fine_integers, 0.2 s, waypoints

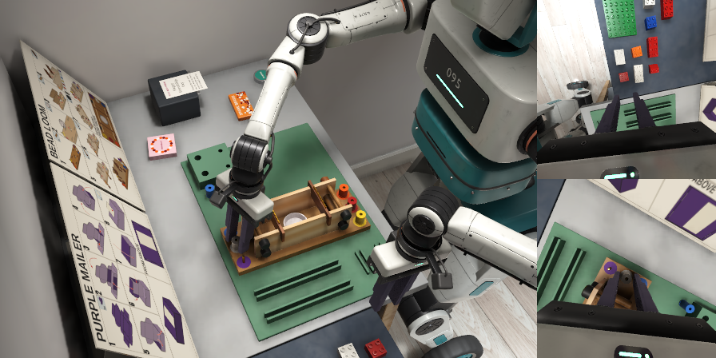R 599 6 46, 16 7 -98, 40 -92 0, 31. L 395 286 157, 14 1 -99, 99 6 14, 31. Base. Camera 758 681 1114, -20 -60 -78, -95 32 0
59862,583,4631,-30286,-6324,-2688,3121,39462,28585,15652,20841,22168,1568,3063,0,0,0

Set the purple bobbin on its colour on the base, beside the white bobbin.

59862,582,5131,-30278,-6329,-2680,3121,39459,28587,15670,20839,22168,1570,3063,2,2,3
